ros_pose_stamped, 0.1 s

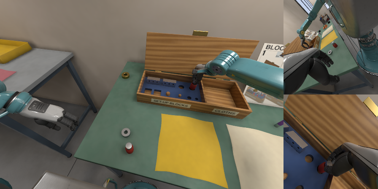R 673 -177 84, 6 1 -100, 100 6 6, 16, tips 15 32 124, 21 62 125, 4 63 125. L 270 333 107, 1 -5 -100, -26 96 -5, 42, tips 15 -18 124, 21 -75 126, 4 -75 125. Base. Head 12 48. Camera 148 16 494, 66 14 -74, 21 -98 0
right_pose: {position: {x: 0.6728, y: -0.1769, z: 0.0837}, orientation: {x: 0.686, y: 0.727, z: 0.024, w: 0.019}}
right_gripper: {position: 0.0158}
right_thumb: {thumb_x: 0.0148, thumb_y: 0.0320, thumb_z: 0.1242}
right_index: {index_x: 0.0205, index_y: 0.0625, index_z: 0.1254}
right_middle: {middle_x: 0.0040, middle_y: 0.0630, middle_z: 0.1247}
left_pose: {position: {x: 0.2702, y: 0.3330, z: 0.1065}, orientation: {x: 0.133, y: -0.991, z: 0.025, w: 0.000}}
left_gripper: {position: 0.0422}
left_thumb: {thumb_x: 0.0145, thumb_y: -0.0180, thumb_z: 0.1244}
left_index: {index_x: 0.0211, index_y: -0.0752, index_z: 0.1257}
left_middle: {middle_x: 0.0044, middle_y: -0.0754, middle_z: 0.1253}
base: {forward: 0.0000, left: 0.0000, turn_left: 0.000}
head: {pan: 0.211, tilt: 0.836}

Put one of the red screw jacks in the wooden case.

right_pose: {position: {x: 0.6728, y: -0.1769, z: 0.0797}, orientation: {x: 0.686, y: 0.727, z: 0.024, w: 0.020}}
right_gripper: {position: 0.0004}
right_thumb: {thumb_x: 0.0173, thumb_y: 0.0491, thumb_z: 0.1183}
right_index: {index_x: 0.0200, index_y: 0.0498, index_z: 0.1213}
right_middle: {middle_x: 0.0043, middle_y: 0.0575, middle_z: 0.1226}
left_pose: {position: {x: 0.2700, y: 0.3331, z: 0.1066}, orientation: {x: 0.133, y: -0.991, z: 0.025, w: 0.000}}
left_gripper: {position: 0.0424}
left_thumb: {thumb_x: 0.0147, thumb_y: -0.0178, thumb_z: 0.1244}
base: {forward: 0.0000, left: -0.0001, turn_left: 0.000}
